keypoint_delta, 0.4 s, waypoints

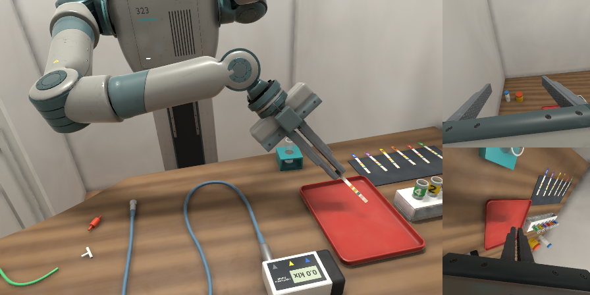R 185 384 498, 65 72 -25, 76 -60 25, 5. L 402 88 591, 20 30 -93, -98 -3 -22, 128. Camera 468, -4 54 84, 100 8 0

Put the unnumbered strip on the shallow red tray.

R511523491495498485486512494 L499500500500500499500500499
